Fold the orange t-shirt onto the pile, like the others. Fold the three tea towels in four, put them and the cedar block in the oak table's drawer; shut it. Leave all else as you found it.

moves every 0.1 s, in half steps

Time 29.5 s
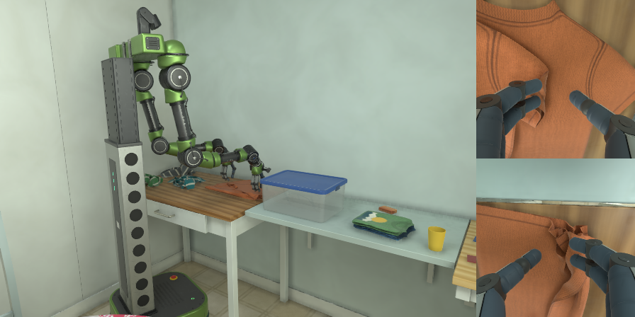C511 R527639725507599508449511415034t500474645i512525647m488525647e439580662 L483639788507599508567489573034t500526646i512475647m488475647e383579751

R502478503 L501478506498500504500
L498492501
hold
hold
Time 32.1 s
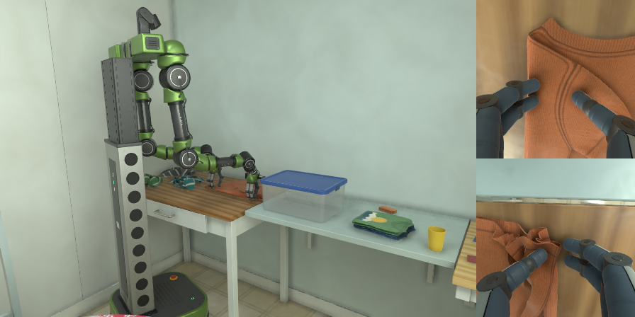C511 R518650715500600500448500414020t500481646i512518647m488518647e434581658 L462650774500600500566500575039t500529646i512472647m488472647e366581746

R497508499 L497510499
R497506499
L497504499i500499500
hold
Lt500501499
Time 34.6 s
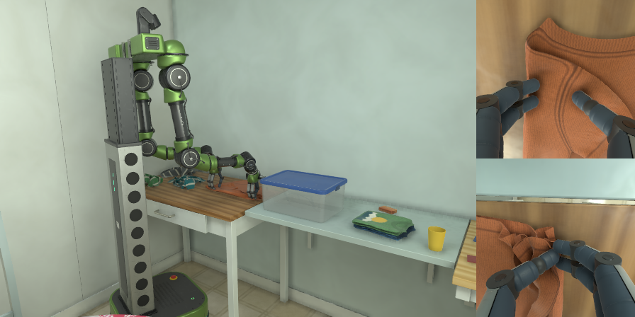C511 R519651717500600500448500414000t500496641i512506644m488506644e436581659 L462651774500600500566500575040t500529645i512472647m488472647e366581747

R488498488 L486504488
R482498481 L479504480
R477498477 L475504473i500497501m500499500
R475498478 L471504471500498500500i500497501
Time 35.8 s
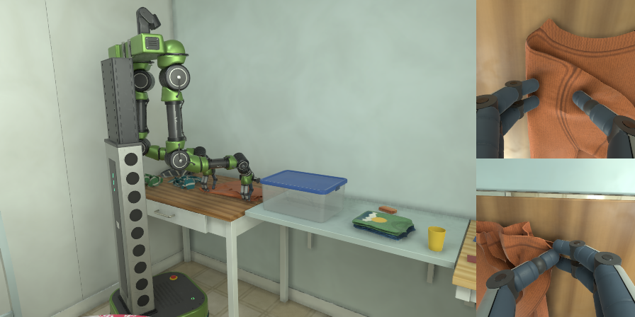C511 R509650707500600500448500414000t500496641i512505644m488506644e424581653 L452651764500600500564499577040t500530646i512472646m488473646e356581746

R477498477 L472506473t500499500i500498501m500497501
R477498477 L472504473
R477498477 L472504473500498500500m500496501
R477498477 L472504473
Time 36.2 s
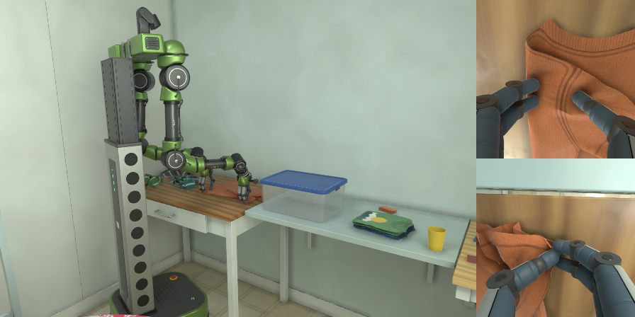C511 R506650703500600500448500414000t500496641i512505644m488506644e420581651 L449651759500600500563500577040t500529646i512472647m488472647e352580747

R477496477 L473506470
R477498477 L474506471501498502500
R477498477 L474504471t500499499
R477500477 L472504473
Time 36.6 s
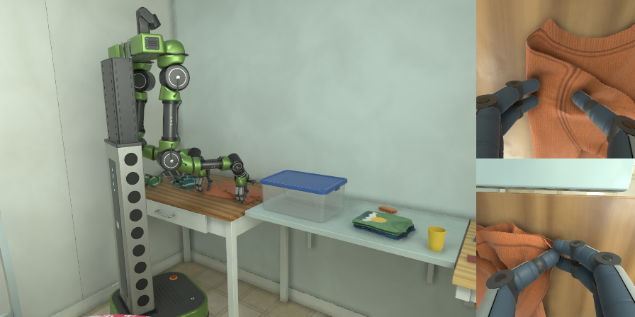C511 R502650699500600500448500414000t500496641i512505644m488506644e415580649 L445651755500600500562500578040t500529646i512472647m488472647e349580748

R477498477 L471506471
R480498482 L475504478500498500500
R486498488 L482504485m500497500
hold
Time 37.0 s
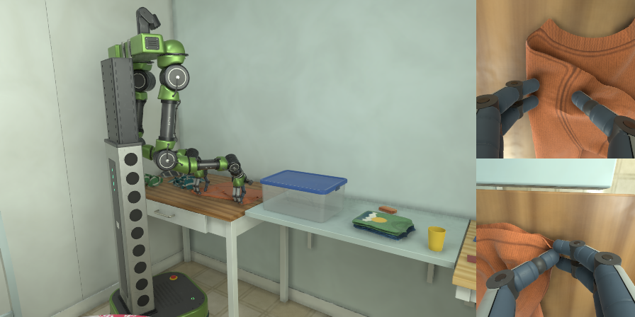C511 R499650696500600500448500414000t500496641i512505644m488506644e412580648 L442651751500600500562500579039t500528645i512472647m488472647e347579749

Lt500500501
hold
Lm500498501
R499500498 Lm500499501
R494500490 Lt500501500
R490500480500498500500
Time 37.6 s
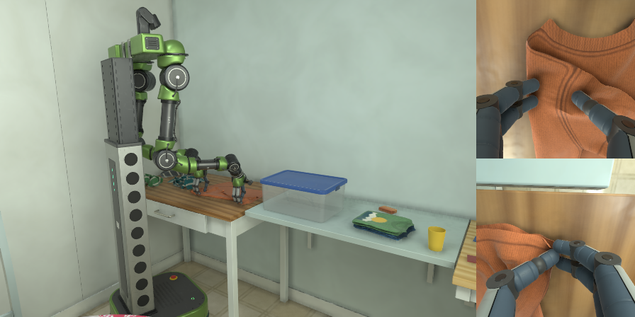C511 R499650696500600500448500414000t500496641i512505644m488506644e411580648 L441651751500600500562500579040t500529646i512472647m488471647e346579749

R488498472
R487498470500496500500
R487500470
R486500469500496500500 Lm500499500
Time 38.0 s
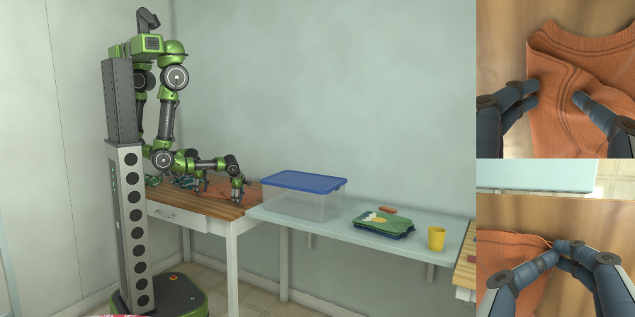C511 R497650691500600500450500414000t500496641i512505644m488506644e408579648 L441651751500600500562500579040t500529645i512472647m488472647e346579750

R486500469
R486498469500496500500
R487500470
R486500469
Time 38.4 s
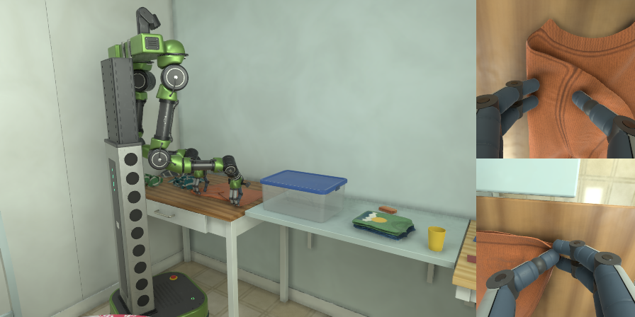C511 R495650686500600500451500413000t500496641i512505644m488506644e404578648 L441651751500600500562500579040t500529645i512472647m488472646e346579750

R487500470500498500500
R486500469500496500500
R486500469
R488500468
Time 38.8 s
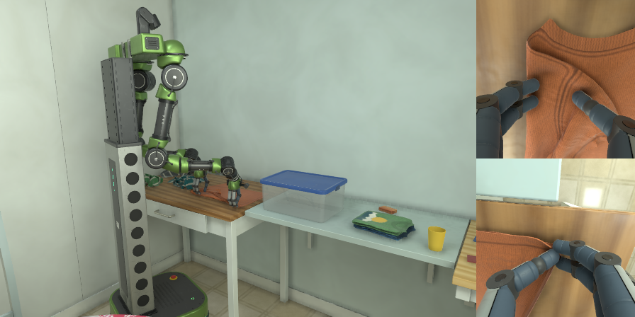C511 R492650681500600500453500412000t500496641i512505644m488506644e401577650 L441651751500600500562500579040t500529645i512472647m488472646e346579750

R489500469500498500500
R488500472500496500500 Lm500500501
R490500480 Li500497500
hold
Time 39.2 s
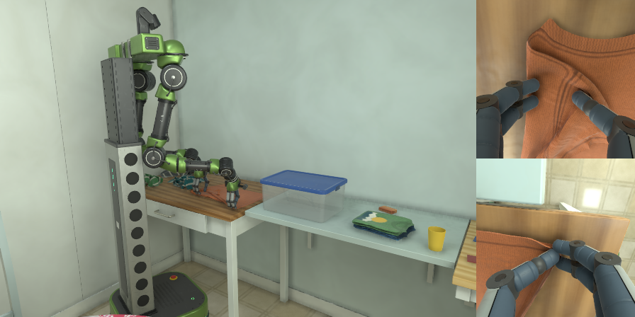C511 R491650677500600500454500411000t500496641i512505644m488506644e399577651 L441651751500600500562500579040t500529645i512472647m488472647e346579750

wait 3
Lt500501500i500498501
hold
R502500499 Lm500499500
R503500498
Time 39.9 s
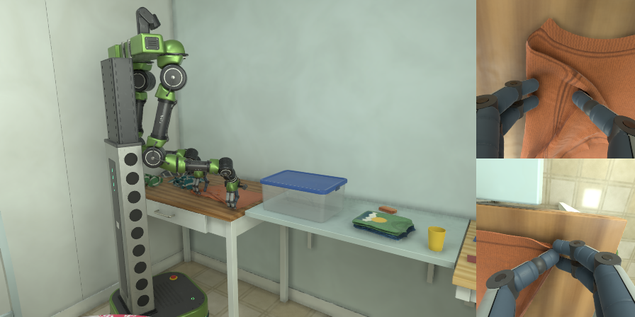C511 R491650676500600500455500411000t500496641i512505644m488506644e399577652 L441651751500600500562500579040t500529645i512471647m488472647e346579750

hold
Li500498501
hold
Li500499501
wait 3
R502490503497504502500 Lt500501501
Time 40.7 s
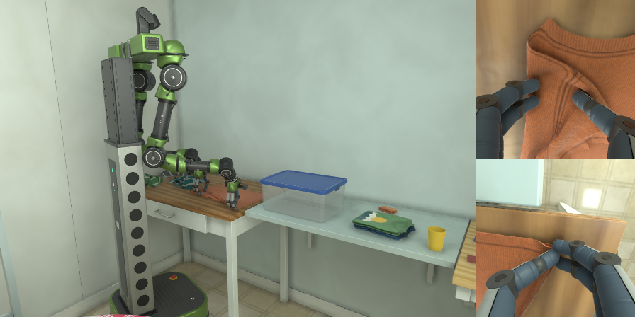C511 R491650676500600500455500411000t500496641i512505644m488506644e399577652 L441651751500600500562500579040t500529645i512472647m488472647e346579750

R505480509495506503500
R510472513491508505500
R514472515491508505500 Li500499500
R516474519491508505500
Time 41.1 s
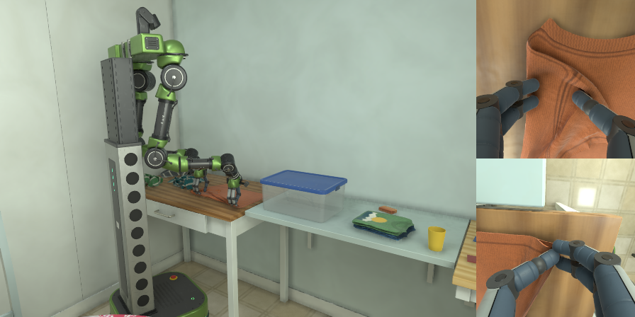C511 R492646678497600496451495413000t500496641i512505644m488506644e401577650 L441651751500600500562500579040t500529646i512472647m488472647e346579750

R517474520492508507500
R519474524489506509500
R521474527487502510500 Lt500501500
R524476532486500511500
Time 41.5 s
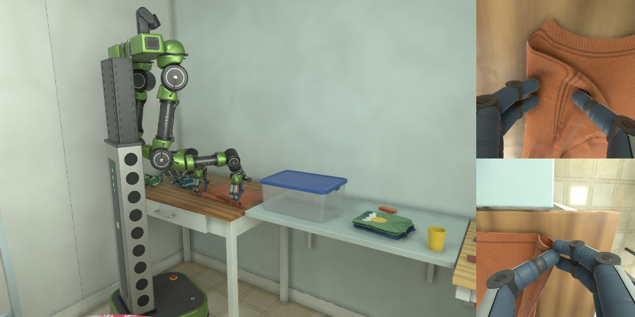C511 R496642682492599490449487415000t500496641i512505644m488506644e407579649 L441651751500600500562500579040t500529646i512472647m488472647e346579750

R527478533485500514500
R528482535485500514500
R528486535485500514500
R525494534486500511500 Lt500500499
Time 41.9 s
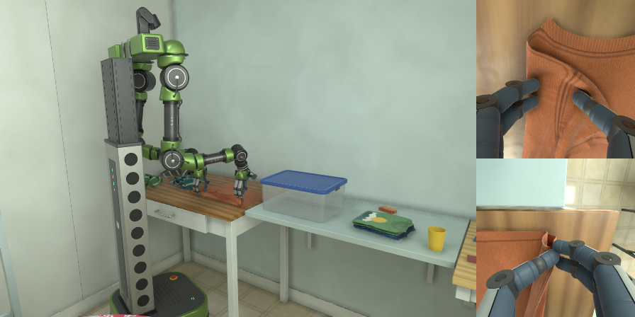C511 R500639687485597481450476417000t500496641i512505644m488506644e418581651 L441651751500600500562500579040t500529646i512472647m488472647e346579750

R523498531486500511500t500515492
R522504529486500511500
R521506527486500511500
R521510527486500511500i500487494
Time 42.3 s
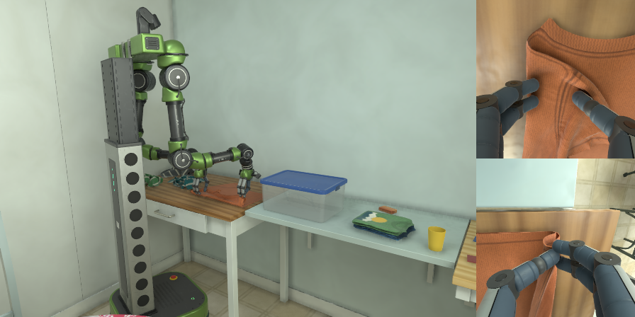C511 R504640692478594473452466419000t500496641i512505644m488506644e428581655 L441651751500600500562500579040t500529645i512472647m488472647e346579750

R520512525486500511500 Lt500501501
R520514525487500513500m500485493
R520514525487500513500
R519516524487500510500
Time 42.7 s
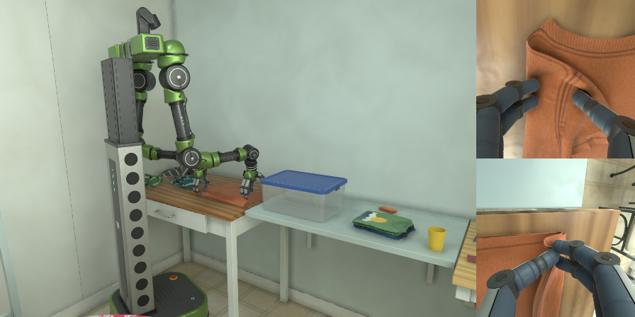C511 R507642695473590467454457422000t500496641i512505644m488506644e438580660 L441651751500600500562500579040t500529645i512472647m488472647e346579750

R519518524487500510500t500516491i500487493
R517522520487500510500
R517526520487500510500
R514530520487500510500
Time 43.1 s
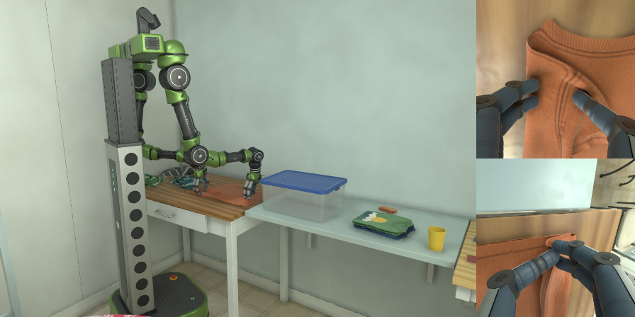C511 R510646699467585459458448426000t500496641i512505644m488506644e446579665 L441651751500600500562500579040t500529645i512472647m488472647e346579750

R513530518489500509500
R510522513
R506512506497500502500 Li500500501
R501502502 L497504499i500501500
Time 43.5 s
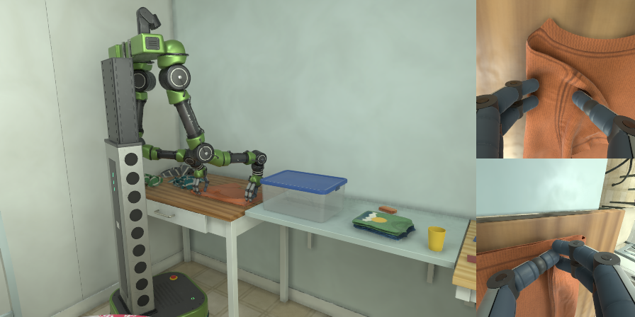C511 R512650701464582456460443428000t500496641i512505644m488506644e452576670 L441651751500600500562500579040t500529645i512472647m488472647e346579750

hold
hold
hold
R498500497t500514493i500488494m500487494
R497500495t500512494i500490495m500488495
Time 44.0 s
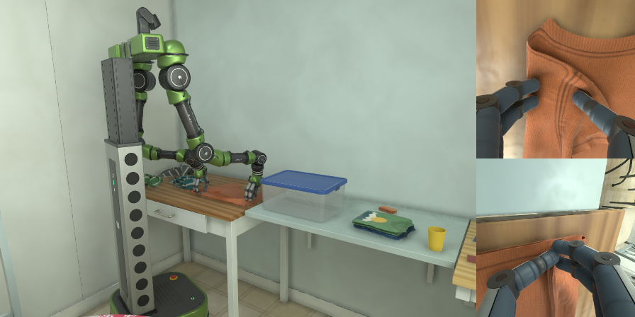C511 R512650701464582455460443428000t500496641i512505644m488506644e452576670 L441651751500600500562500579040t500529646i512472647m488472647e346579750

R496498493t500508497i500494497m500492497
R496496493t500497501i500503500m500502500
Rt500490504i500509502m500508502
R498494497t500488504i500510502m500509502 Li500499500
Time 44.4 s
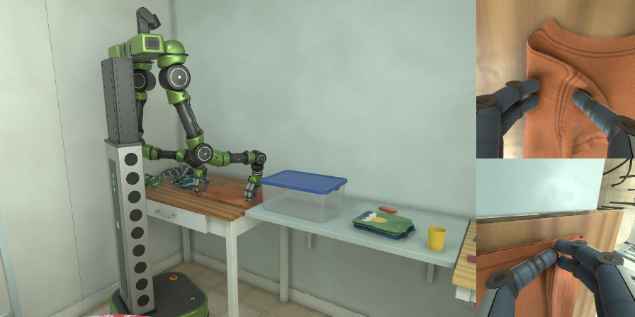C511 R511650700464582456460443428002t500490644i512509645m488510645e451577669 L441651751500600500562500579040t500529646i512472646m488472647e346579750

Rt500487503i500511502m500510502
R499492498t500493501i500506501m500506501 Lt500500501
R501492502505500497500t500497500 L497500499t500500501
R503488505509500492500m500501500 L497496499t500501500
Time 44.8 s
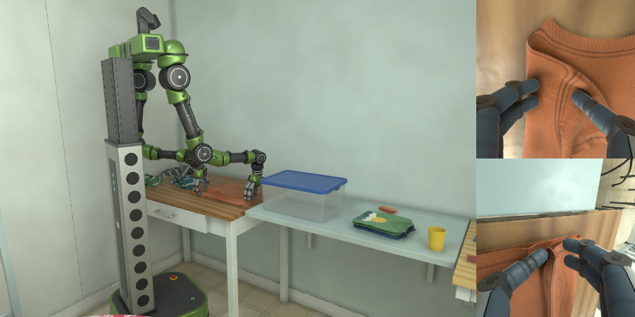C511 R511649700465583456459444428018t500482645i512517646m488517647e451577669 L441651751500600500562500579040t500529646i512472646m488472647e346579750

R509486511514500489500 L497490499t500501500i500500501
R513482518515500486500 L497482499
R518480522516500488500 L497476499
R523478526515500486500m500499500 L498472501t500497500i500503500m500503500
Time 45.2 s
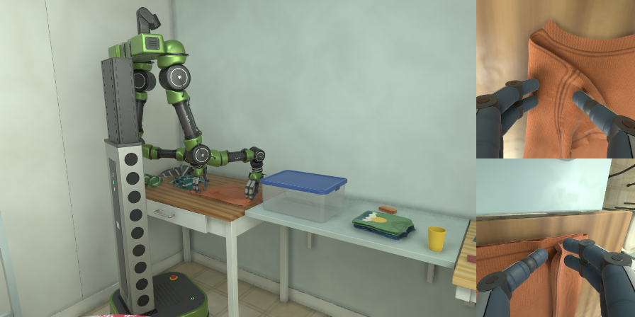C511 R514646703471588464456454423018t500482645i512517646m488517647e448578667 L441648751500600500562500579041t500530646i512472647m488471647e346579750

R525478530518500487500t500504499i500497499m500496499 L503470505t500489497i500509498m500508498
R525476534517500485500t500502500i500499500m500499500 L513470513500502500500t500482494i500513496m500513496
R528474539517500485500t500506498i500495499m500495498 L526468524t500498500i500502500m500501500
R531472544517500485500t500500501i500499501m500500501 L538468536t500495499i500505499m500504499
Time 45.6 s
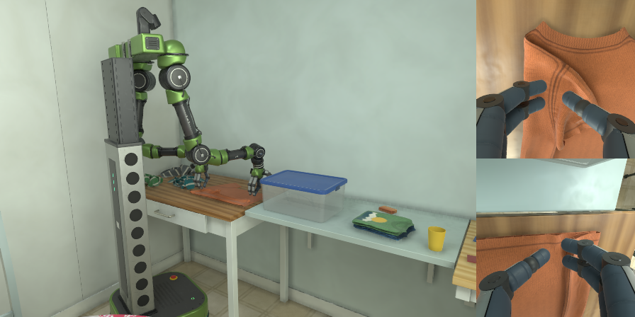C511 R519642709478593472452465419011t500486644i512514646m488514646e448578667 L444643753500600500562500578022t500518643i512480645m488479645e347579749

R535470551518500487500t500504499i500497499m500496499 L548466546500502500500t500504503i500499502m500499502
R536470553518500487500t500498501i500501501m500501501 L551466551t500496500i500503500m500503500
R526478540513500490500m500501500 L540474539t500487496i500510497m500510498
Lt500502501i500499501m500500501
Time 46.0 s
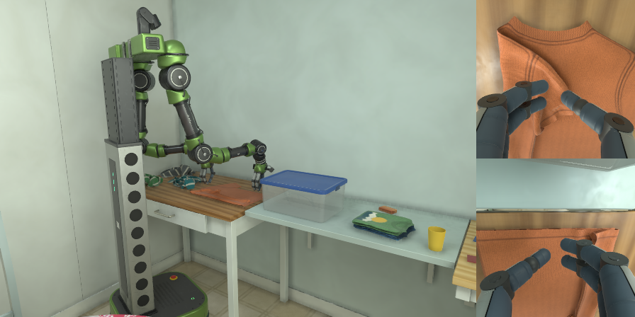C511 R524638717484597480450475417012t500485645i512514647m488514646e450577669 L451639760500600500563500578015t500515644i512483645m488482645e353580747

Lt500506502i500497501
hold
hold
hold
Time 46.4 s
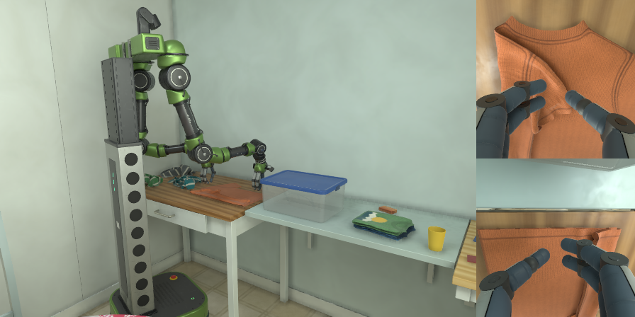C511 R525638717485597481450476417014t500484645i512515647m488515646e450577669 L452638761500600500563500578023t500520645i512481646m488480647e354580746

hold
R507502508502500499500 L515508498500492500500t500499500m500501500
R513502518502502496500 L532518495500484500500
R518504526504502495500 L545524494500476500500t500494498i500504499m500504499
R520504530504504495500 L545526494500474500500t500498500i500503500m500502500
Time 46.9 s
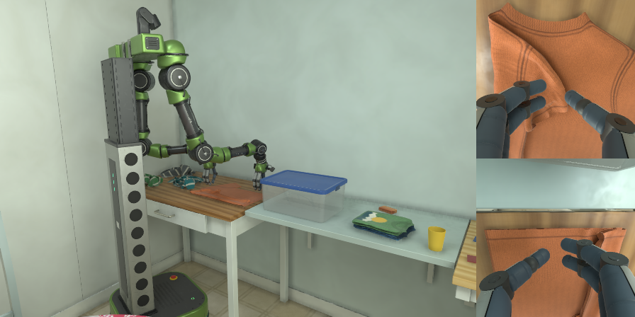C511 R527638720486597482449477417014t500484645i512515647m488515646e452576670 L456640761500600500557500582021t500519645i512481646m488481646e359581747

R522506529504504495500 L541524494500472500500t500493498i500505499m500506499
R519506528504504495500 L534522494500472500500t500500501i500502501m500501501
R519504528506502494500 L526520496500472500500t500494498i500504499m500505499
R519504528504502495500 L517520497502474499500t500502501i500500501m500499500
